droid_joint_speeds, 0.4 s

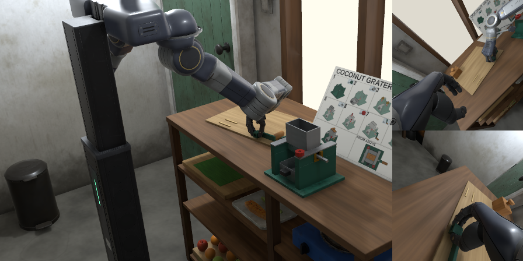R joints 0 51 -64 40 -95 62 101, 499 67 30, 0 0 -100, -19 98 0, 16, tips 15 32 124, 24 63 125, 6 63 125, -10 42 56, -22 42 51. L joints 107 45 -58 134 73 -103 -6, 303 334 307, 0 0 -100, -98 20 0, 33, tips 15 -23 124, 23 -71 126, 7 -71 126, -10 -41 66, -21 -39 60. Torso joints 701. Base. Camera -478 -1396 870, 40 82 -42, 87 -48 -10

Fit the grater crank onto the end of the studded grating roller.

[-0.09, -0.15, 0.55, 0.09, -0.49, 0.21, 0.02, 0.99, 0.000, 0.000, 0.000, 0.000, 0.000, 0.000, 0.000, 0.000, 0.000, 0.000, 0.000, 0.000, 0.000, 0.000, 0.000, -0.01, 0.01, 0.01, 0.00, 0.01, 0.00, 0.01, 0.66, 0.000, 0.000, 0.000, 0.000, 0.000, 0.000, 0.000, 0.000, 0.000, 0.000, 0.000, 0.000, 0.000, 0.000, 0.000, -0.001, 0.000, 0.000, 0.000]
